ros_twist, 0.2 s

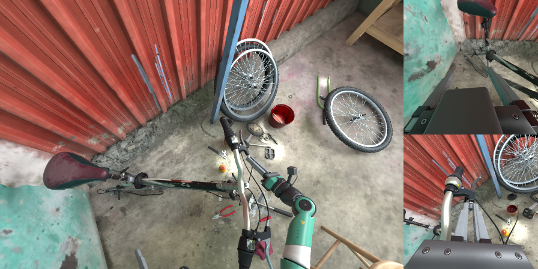R 309 -274 639, 89 16 -42, -15 -78 -61, 10. L 163 278 674, 68 33 -66, 44 -90 0, 80. Base. Camera 251 -23 1327, 33 -15 -93, -41 -91 0

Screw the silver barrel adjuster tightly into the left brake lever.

right_twist: {linear: {x: -0.002, y: -0.005, z: -0.004}, angular: {x: 2.09, y: -0.29, z: -0.16}}
right_gripper: {position: 0.007}
left_twist: {linear: {x: 0.000, y: 0.000, z: 0.000}, angular: {x: 0.00, y: 0.00, z: 0.00}}
left_gripper: {position: 0.080}
cmd_vel: {linear: {x: 0.000, y: 0.000}, angular: {z: 0.00}}
